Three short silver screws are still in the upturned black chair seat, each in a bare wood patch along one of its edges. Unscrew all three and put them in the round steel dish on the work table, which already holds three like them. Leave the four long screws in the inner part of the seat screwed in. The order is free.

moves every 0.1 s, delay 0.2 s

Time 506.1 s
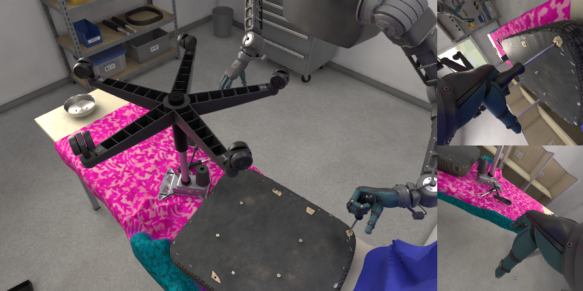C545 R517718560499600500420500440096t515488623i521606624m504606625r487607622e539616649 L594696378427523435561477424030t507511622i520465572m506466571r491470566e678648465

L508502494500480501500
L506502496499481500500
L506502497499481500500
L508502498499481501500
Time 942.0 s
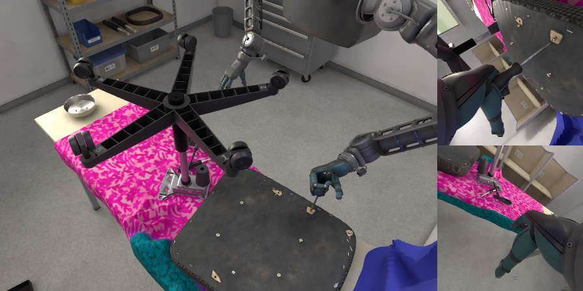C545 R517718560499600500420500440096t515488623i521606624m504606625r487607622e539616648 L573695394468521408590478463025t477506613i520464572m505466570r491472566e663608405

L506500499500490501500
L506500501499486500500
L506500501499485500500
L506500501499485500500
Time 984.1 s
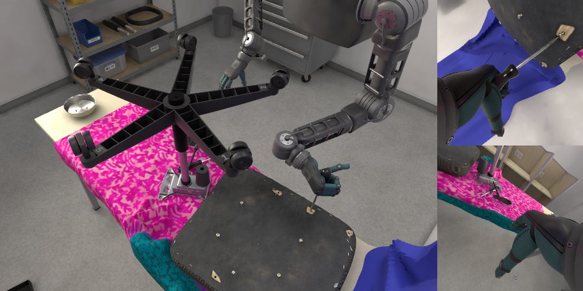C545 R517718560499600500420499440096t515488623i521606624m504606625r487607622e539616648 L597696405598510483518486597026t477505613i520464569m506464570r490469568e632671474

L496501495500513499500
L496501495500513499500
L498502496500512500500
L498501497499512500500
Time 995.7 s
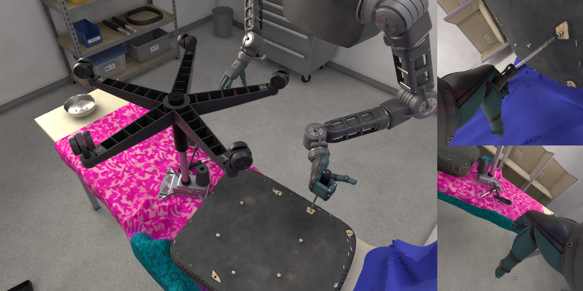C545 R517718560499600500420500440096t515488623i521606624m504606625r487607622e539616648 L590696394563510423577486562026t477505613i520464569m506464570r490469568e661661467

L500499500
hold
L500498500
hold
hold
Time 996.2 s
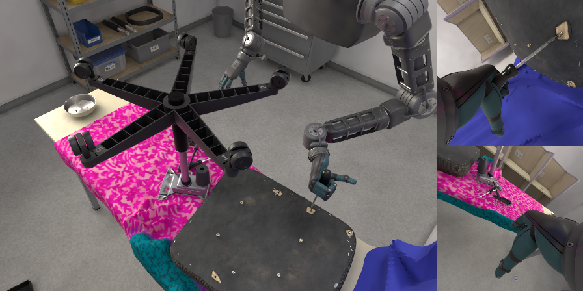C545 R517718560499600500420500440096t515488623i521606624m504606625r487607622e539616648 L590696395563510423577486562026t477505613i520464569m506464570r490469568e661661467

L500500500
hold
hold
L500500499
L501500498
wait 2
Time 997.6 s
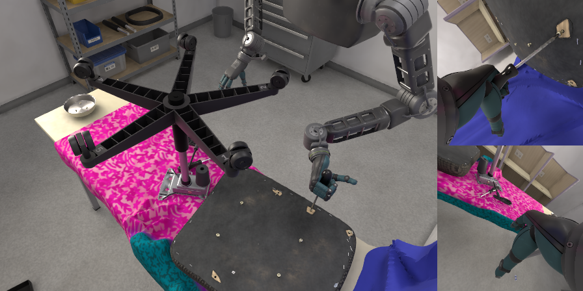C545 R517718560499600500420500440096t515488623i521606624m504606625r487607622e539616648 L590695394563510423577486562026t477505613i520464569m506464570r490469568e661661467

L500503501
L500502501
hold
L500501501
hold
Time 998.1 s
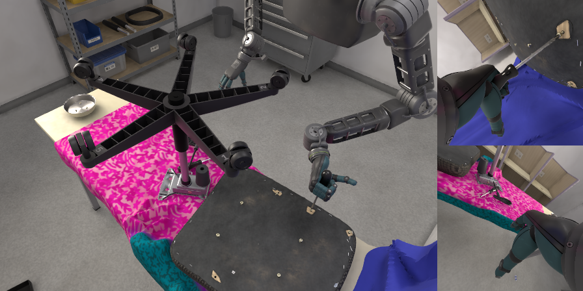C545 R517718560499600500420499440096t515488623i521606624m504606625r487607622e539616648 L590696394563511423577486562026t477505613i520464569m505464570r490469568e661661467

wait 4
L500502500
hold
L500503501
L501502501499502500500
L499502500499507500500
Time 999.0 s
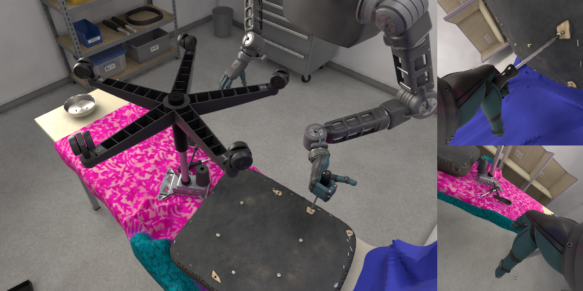C545 R517718560499600500420499440096t515488623i521606624m504606625r487607622e539616648 L590696394563511423577486562026t477505613i520464569m505464570r490469568e661661467

L496502498499511499500
L495502498499512499500
L496503498499512500500
L497502498499512500500
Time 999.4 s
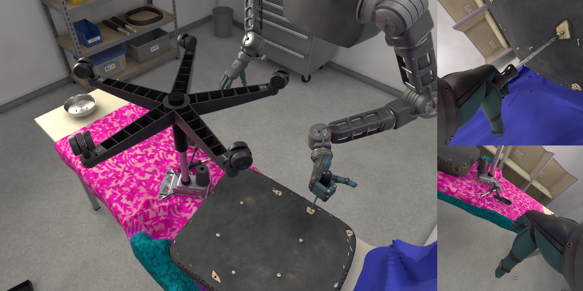C545 R517718560499600500420500440096t515488623i521606624m504606625r487607622e539616648 L589696393554511417584486553026t477505613i520464569m505464570r490469568e665658465

L496501499498512499500
L496502500498512499500
L496503499499512500500
L497502498499512500500
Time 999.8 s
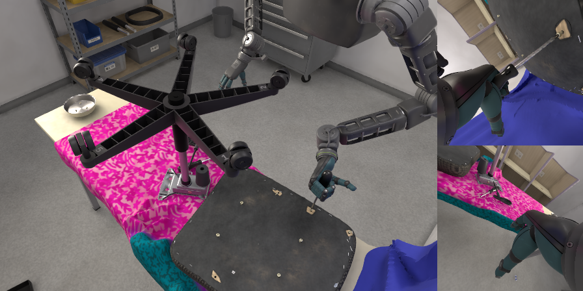C545 R517718560499600500420500440096t515488623i521606624m504606625r487607622e539616648 L586696392539511409592487538026t477505613i520464569m505464570r490469568e671654460

L497501500498509499500
L498502501498505499500
hold
hold
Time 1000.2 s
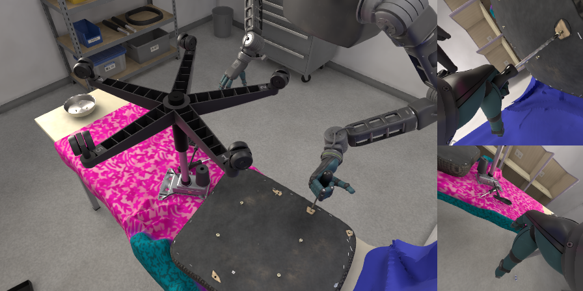C545 R517719560499600500420500440096t515488623i521606624m504606625r487607622e539616648 L584696391526510404596488524026t477505613i520464569m505464570r490469568e675648454

hold
hold
L499502500499502499500
L498503500499507500500
L497502500498511500500
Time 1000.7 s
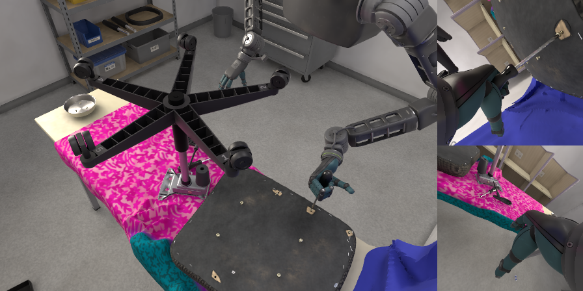C545 R517718560499600500420499440096t515488623i521606624m504606625r487607622e539616648 L584696391525511404596488524026t477505613i520464569m505464570r490469568e675648454

L497502500498512500500
L495502501498512500500
L495502501498512500500
L494502501498512499500
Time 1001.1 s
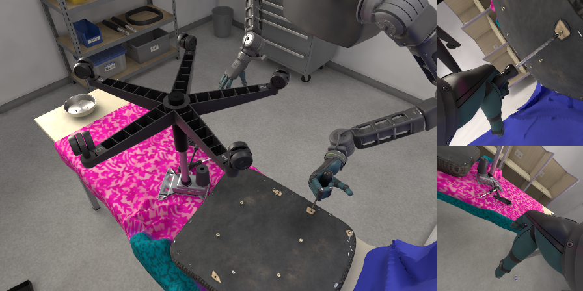C545 R517718560499600500420499440096t515488623i521606624m504606625r487607622e539616648 L582696391514511402598488513026t477505613i520464569m505464570r490469568e678644449

L495502502498512499500
L496502501499512500500
L496502501499512500500
L497502501498509500500
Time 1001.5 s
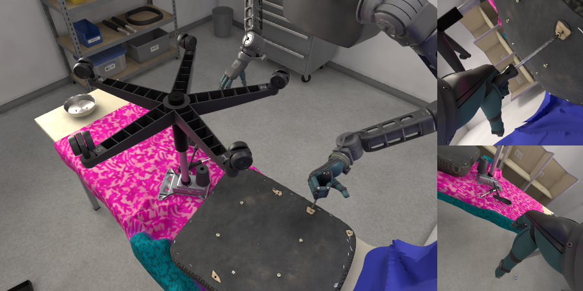C545 R517718560499600500420499440096t515488623i521606624m504606625r487607622e539616648 L578696391495510401599488494026t477505613i520464569m505464570r490469568e680638443

L498503501499505500500
hold
hold
L501502502498500500500
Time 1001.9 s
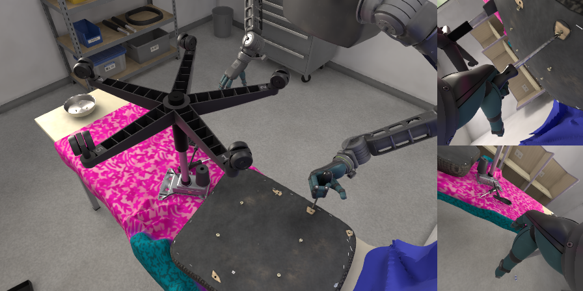C545 R517718560499600500420499440096t515488623i521606624m504606625r487607622e539616648 L576696391482510402598489481026t477505613i520464569m505464570r490469568e681633437

hold
hold
L501500501
L501499500499499500500
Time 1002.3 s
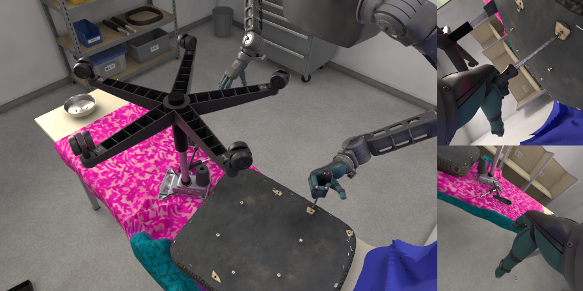C545 R517718560499600500420499440096t515488623i521606624m504606625r487607622e539616648 L576696391482510402598489481026t477505613i520464569m505464570r490469568e681633437

L502499499499494500500
L503500499499490500500
L502500500499492500500
hold
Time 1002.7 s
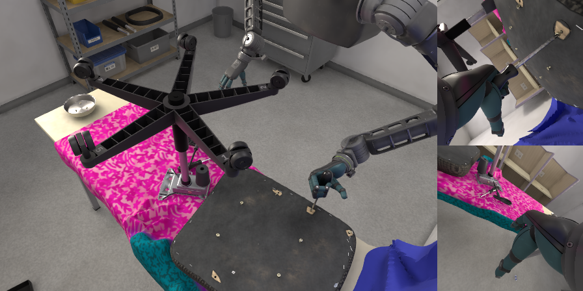C545 R517718560499600500420499440096t515488623i521606624m504606625r487607622e539616648 L577696391488509401598488487026t477505613i520464569m506464570r490469568e681634439

hold
hold
hold
L500499500
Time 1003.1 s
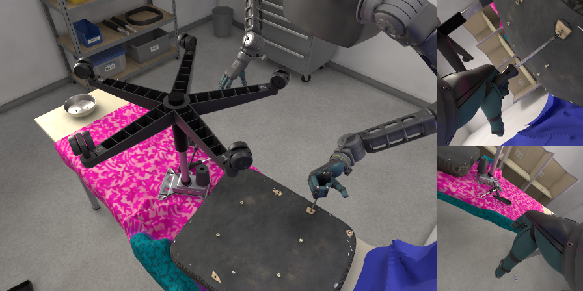C545 R517718560499600500420500440096t515488623i521606624m504606625r487607622e539616648 L578695391493509401599488492026t477505613i520464569m506464570r490469568e680637442

L500498500
L499499499
L498499498
L498500499
hold
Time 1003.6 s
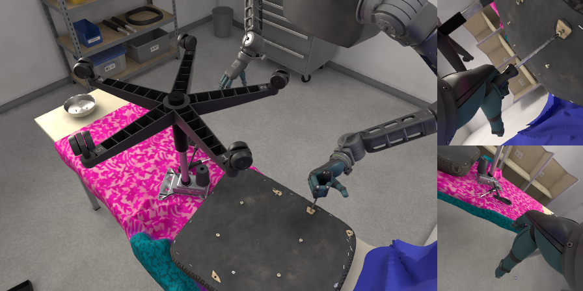C545 R517718560499600500420500440096t515488623i521606624m504606625r487607622e539616648 L577695391493509401599488492026t477505613i520464569m506464570r490469568e680637442

hold
hold
L501499501
hold
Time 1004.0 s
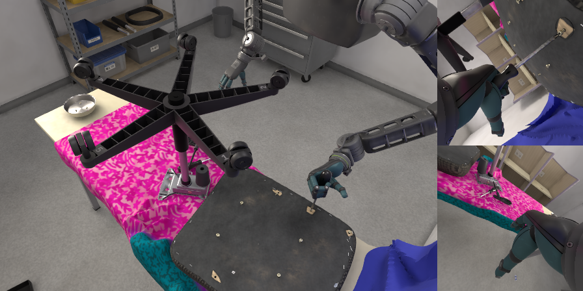C545 R517718560499600500420500440096t515488623i521606624m504606625r487607622e539616648 L577695391493508401599488492026t477505613i520464569m506464570r490469568e680638442

hold
L500500500
hold
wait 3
L500502500
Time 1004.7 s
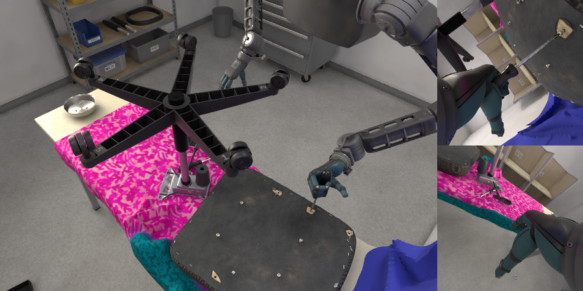C545 R517718560499600500420500440096t515488623i521606624m504606625r487607622e539616648 L577695391493508401599488492026t477505613i520464569m506464570r490469568e680637442

L500503500
L500503500
L500503501
hold
hold
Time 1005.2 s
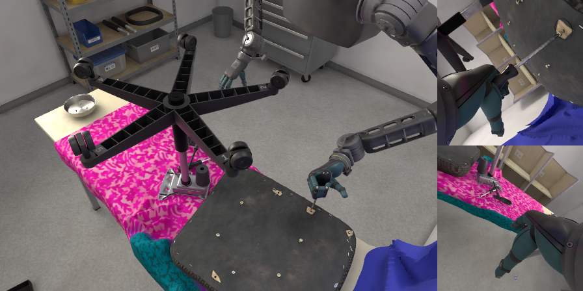C545 R517718560499600500420499440096t515488623i521606624m504606625r487607622e539616648 L577696391493509401599488492026t477505613i520464569m506464570r490469568e680638442

L501502501
L503502500500497500500
L505502500500492500500
L505501502499490500500
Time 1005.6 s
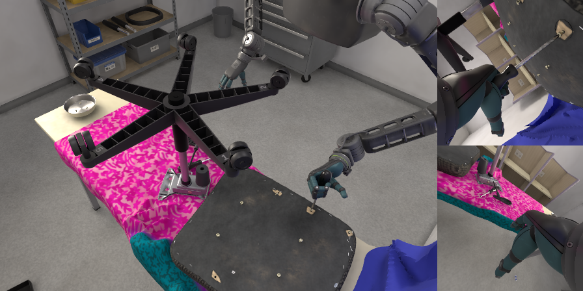C545 R517718560499600500420499440096t515488623i521606624m504606625r487607622e539616648 L577696391493509401599488492026t477505613i520464569m505464570r490469568e680638442

hold
L500501501499501500500
L497501500499508500500
L495501500499513500500
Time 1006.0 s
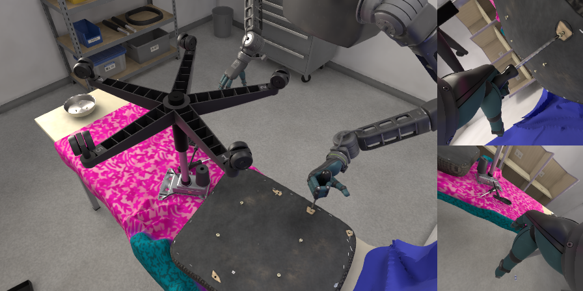C545 R517718560499600500420499440096t515488623i521606624m504606625r487607622e539616648 L579696391502509400599488501026t477505613i520464569m505464570r490469568e679641446

L494501501499514500500
L496501499500511500500
L498501500500506500500
L501501501499499500500
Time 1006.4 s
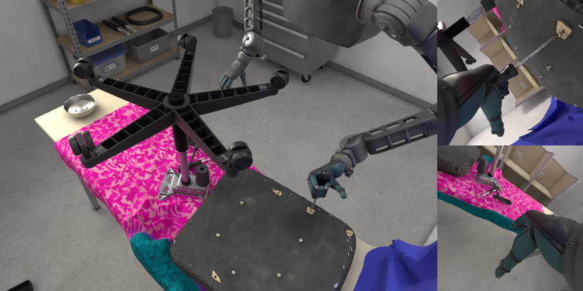C545 R517718560499600500420499440096t515488623i521606624m504606625r487607622e539616648 L576696391485509402598488484026t477505613i520464569m505464570r490469568e680636440

L503501502499492500500
L504502501500491500500
L503501500500494500500
hold
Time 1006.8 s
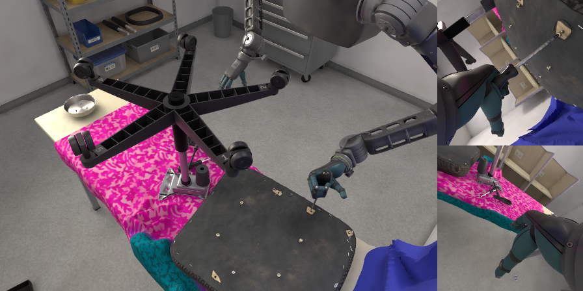C545 R517718560499600500420500440096t515488623i521606624m504606625r487607622e539616648 L577696391489509401599489488026t477505613i520464569m505464570r490469568e680636440

hold
L500501500
hold
hold
L499501501499502500500
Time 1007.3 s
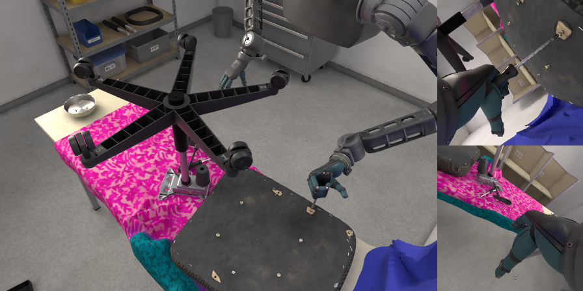C545 R517718560499600500420499440096t515488623i521606624m504606625r487607622e539616648 L577696391493509401599488491026t477505613i520464569m505464570r490469568e680638443

L497501501499506500500
L496501501499509500500
L496502501499511500500
L495501502499512500500
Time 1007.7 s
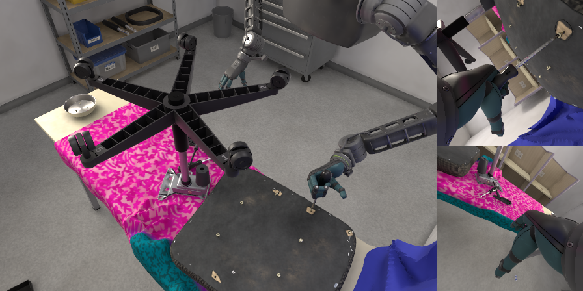C545 R517718560499600500420499440096t515488623i521606624m504606625r487607622e539616648 L576696391487509401598489486026t477505613i520464569m505464570r490469568e680636441

L495501502499512500500
L495502502499512500500
L495502502499512500500
L496501502499512500500
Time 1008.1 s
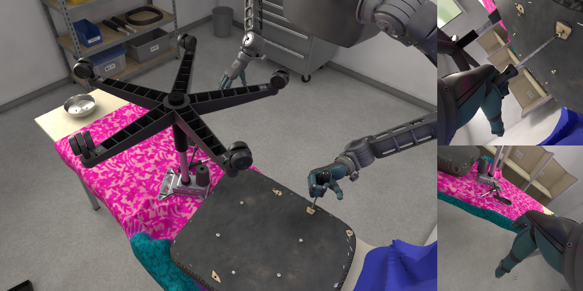C545 R517718560499600500420499440096t515488623i521606624m504606625r487607622e539616648 L573696392470509405595489470026t477505613i520464569m505464570r490469568e680631434

L497501502499512501500
L498501502499509501500
hold
L500502501
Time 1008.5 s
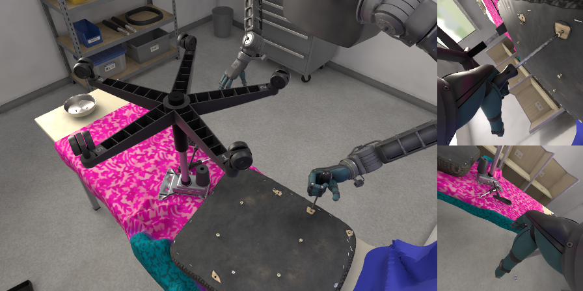C545 R517718560499600500420499440096t515488623i521606624m504606625r487607622e539616648 L571696393455509411588489454026t477505613i520464569m505464570r490469568e679625426

hold
hold
hold
L500502501499501500500
L498501502499505500500
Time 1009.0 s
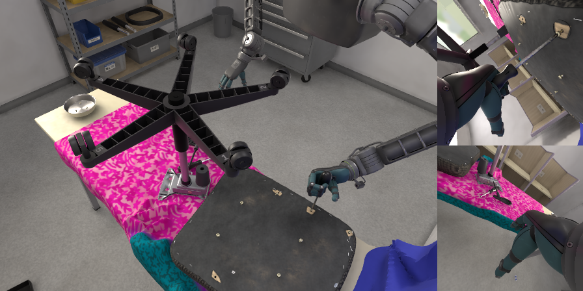C545 R517718560499600500420499440096t515488623i521606624m504606625r487607622e539616648 L570696393453509412587489452026t477505613i520464569m505464570r490469568e678624425

L497501504498510501500
L496501504498512501500
L496501503499512501500
L495502504499512500500
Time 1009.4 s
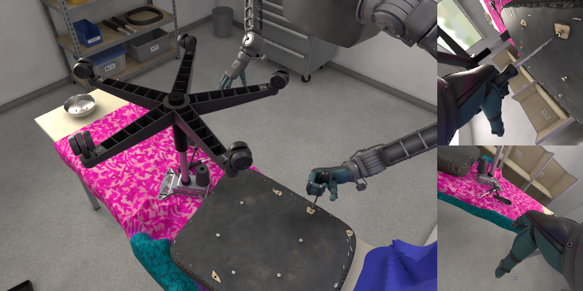C545 R517718560499600500420499440096t515488623i521606624m504606625r487607622e539616648 L569696395445508417582489444026t477505613i520464569m505464570r490469568e677622422

L496501504499512500500
L497501505499512501500
L497501505499512501500
L497501506498513501500
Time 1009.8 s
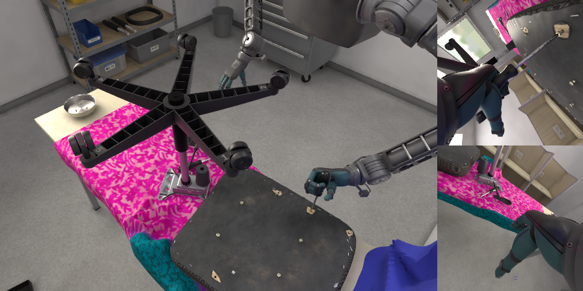C545 R517718560499600500420499440096t515488623i521606624m504606625r487607622e539616648 L566696397431508428571489431026t477505613i520464569m505464570r490469568e674617416

L497501505499513501500
L499501504499508501500
hold
hold
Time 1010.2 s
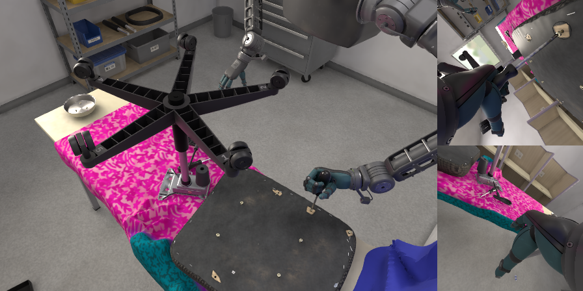C545 R517718560499600500420499440096t515488623i521606624m504606625r487607622e539616648 L565696399420507441558489419026t477505613i520464569m505464570r490469568e671615413

hold
hold
L501502498500496500500
L502502496500491500500
L503502496500488500500
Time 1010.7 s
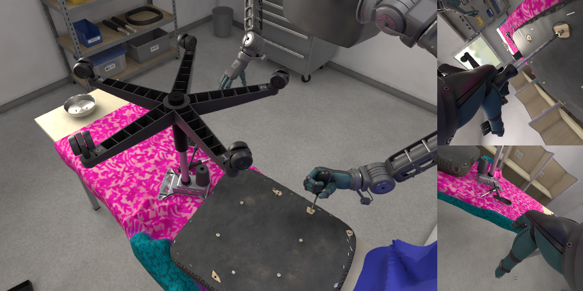C545 R517718560499600500420499440096t515488623i521606624m504606625r487607622e539616648 L565696400419507441558489419026t477505613i520464569m505464570r490469568e671615413

L504502497500488500500
L506502497499487501500
L506502497499486501500
L505502497500486500500
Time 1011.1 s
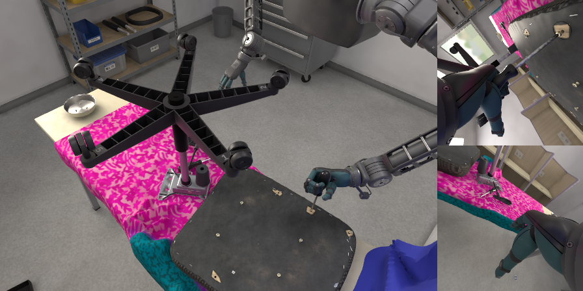C545 R517718560499600500420499440096t515488623i521606624m504606625r487607622e539616648 L566696397430508429570489430026t477505613i520464569m505464570r490469568e673616415

L505502497500486500500
L505502498499485500500
L505502499499486500500
L505502499500491501500
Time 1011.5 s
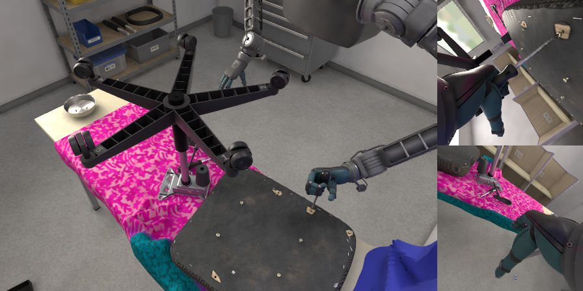C545 R517718560499600500420499440096t515488623i521606624m504606625r487607622e539616648 L569696395446509416583489446026t477505613i520464569m505464570r490469568e676620420

hold
hold
hold
L500502501499500500500
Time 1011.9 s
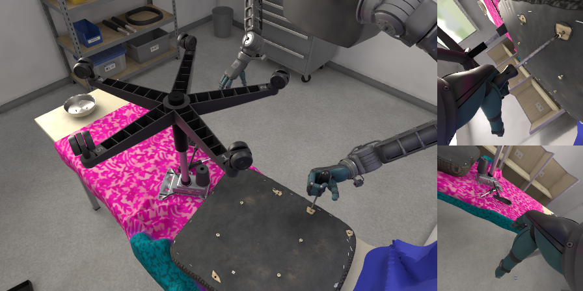C545 R517718560499600500420499440096t515488623i521606624m504606625r487607622e539616648 L571696394455509411588489455026t477505613i520464569m505464570r490469568e678624425

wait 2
L501499501
L501497501499498500500
L502496502497492499500
L503498502496485498500
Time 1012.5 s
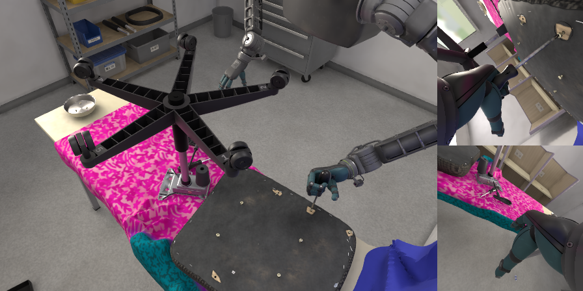C545 R517718560499600500420499440096t515488623i521606624m504606625r487607622e539616648 L570696394455509411588489455026t477505613i520464569m505464570r490469568e678624425

L506499502497481499500
L508500499499480500500
L508500498500480500500
L508500498500480500500
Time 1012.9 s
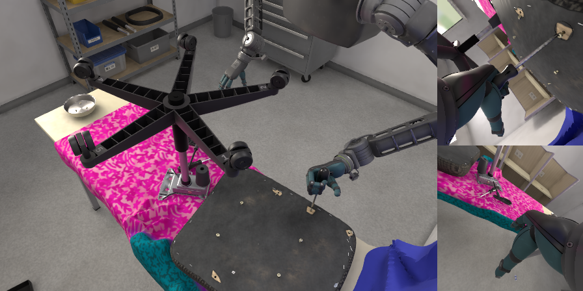C545 R517718561499600500420500440096t515488623i521606624m504606625r487607622e539616648 L573695394473506404595485473026t477505613i520464569m505464570r490469568e680632435

L508500500500481500500
L508500500500481500500
L510500500500480501500
L509500500501480501500
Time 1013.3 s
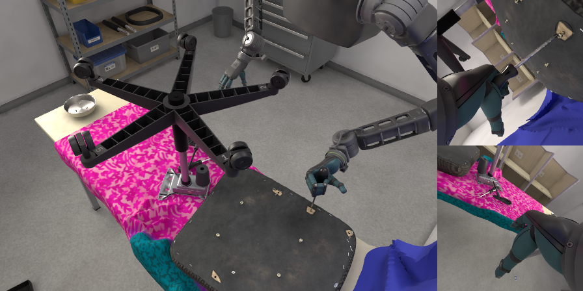C545 R517718560499600500420500440096t515488623i521606624m504606625r487607622e539616648 L578695393502505400599485501026t477505613i520464569m505464570r490469568e679642448

L508500501501480500500
L508500502500480500500
L507500503500481500500
L507500504500481500500
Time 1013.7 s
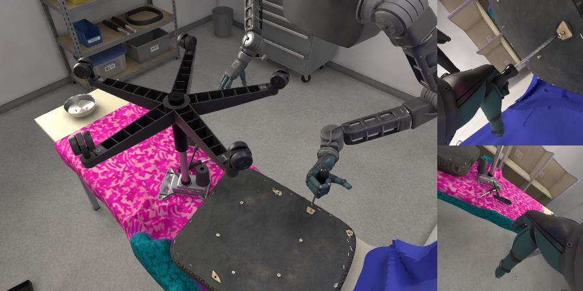C545 R517718560499600500420500440096t515488623i521606624m504606625r487607622e539616648 L583695393531506405594486530026t477505613i520464569m505464570r490469568e672652459

L509500504500480501500
L508500505500480501500
L507499505500480500500
L505499505500482500500
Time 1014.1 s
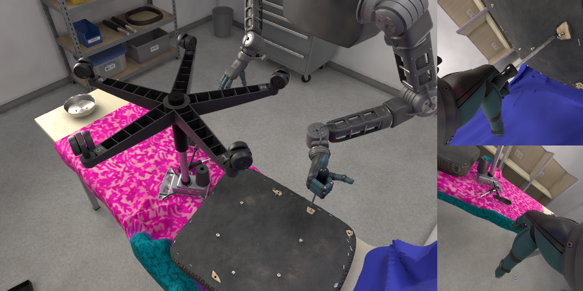C545 R517718560499600500420499440096t515488623i521606624m504606625r487607622e539616648 L587695395554506416584486553026t477505613i520464569m505464570r490469568e662660469

L502500503500489500500
L501500501500496500500
hold
hold
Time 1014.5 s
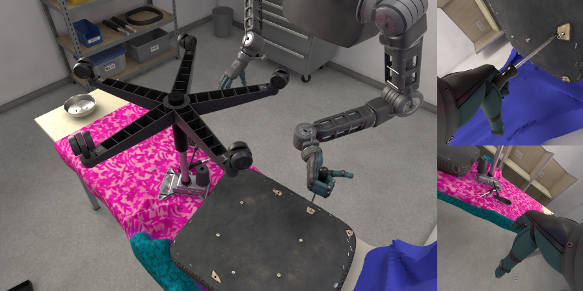C545 R517718560499600500420499440096t515488623i521606624m504606625r487607622e539616648 L591695398575506435566486574026t477505613i520464569m505464570r490469568e652665475

hold
L502500498
L504500496
L504499496
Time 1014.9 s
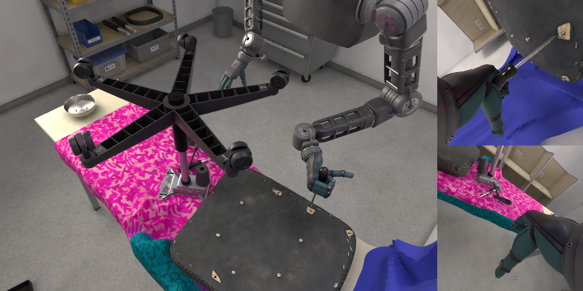C545 R517718560499600500420500440096t515488623i521606624m504606625r487607622e539616648 L591695398576506435565486575026t477505613i520464569m505464570r490469568e652665475

hold
hold
hold
L500501500
L500501499
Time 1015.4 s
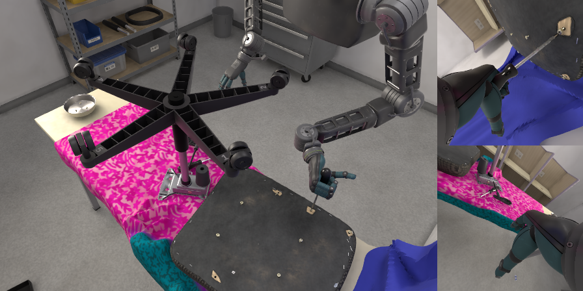C545 R517718560499600500420500440096t515488623i521606624m504606625r487607622e539616648 L592694397576506435565486575026t477505613i520464569m505464570r490469568e653665474

hold
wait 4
L500500501
L499500502
hold
